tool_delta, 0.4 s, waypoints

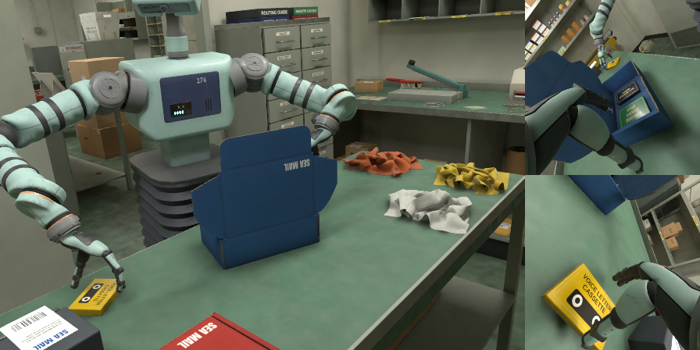R -364 470 777, -3 98 -21, 99 0 -14, 81, tips 13 -11 103, 17 89 104, 3 89 105. L 87 366 1088, -10 99 -7, 75 12 66, 81, tips 13 10 103, 17 -88 105, 4 -90 105. Base. Camera 510, -2 32 95, 100 7 0

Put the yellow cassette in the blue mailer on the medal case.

R500500500t500501500i500499500m500500500 L492523495502505492500t500500500i500499500m500499500 B500500500
